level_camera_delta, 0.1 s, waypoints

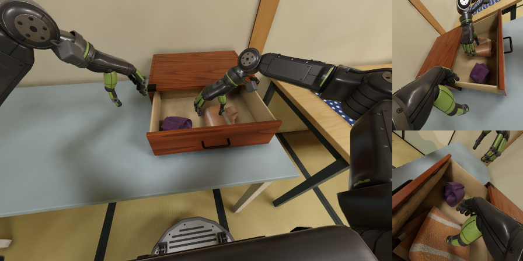R 56 378 422, -4 100 -1, -100 -4 -4, 70, tips 14 4 125, 21 89 125, 4 89 125, -13 90 122, -27 88 109. L -198 255 358, 0 100 0, -70 0 -71, 66, tips 15 -6 125, 21 -87 126, 4 -87 125, -13 -87 122, -28 -90 109. Base. Head -8 49. Camera 463, 0 76 65, 100 0 0

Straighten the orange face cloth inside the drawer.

R498501500500500500501t500500500i500501499m500500500r500500500l499503499 L500500500500499500499t500500500i500500500m500500500r500500500l500500500 B500500500 E503499
